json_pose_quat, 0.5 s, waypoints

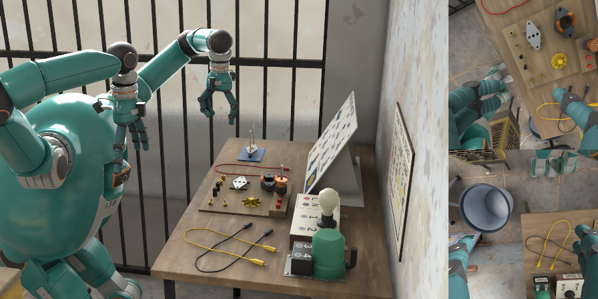R 297 -224 307, 0 0 -100, 0 100 0, 126, tips 0 -75 146, 12 74 147, -12 74 147. L 409 218 270, -3 -1 -100, 91 -42 -2, 65, tips 0 48 146, 12 -34 136, -12 -34 136. Base. Camera 777 -1304 778, -21 91 -37, 98 22 -1
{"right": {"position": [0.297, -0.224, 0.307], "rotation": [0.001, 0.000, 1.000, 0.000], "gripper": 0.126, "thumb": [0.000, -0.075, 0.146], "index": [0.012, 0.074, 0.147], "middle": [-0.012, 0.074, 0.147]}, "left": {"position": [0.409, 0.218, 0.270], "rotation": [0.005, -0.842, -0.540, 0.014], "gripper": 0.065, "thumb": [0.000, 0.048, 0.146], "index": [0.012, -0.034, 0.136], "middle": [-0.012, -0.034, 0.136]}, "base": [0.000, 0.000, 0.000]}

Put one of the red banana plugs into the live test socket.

{"left": {"position": [0.472, 0.303, 0.190], "rotation": [0.046, -0.586, -0.808, 0.035], "gripper": 0.034, "thumb": [0.000, 0.029, 0.129], "index": [0.012, -0.021, 0.131], "middle": [-0.012, -0.021, 0.131]}}
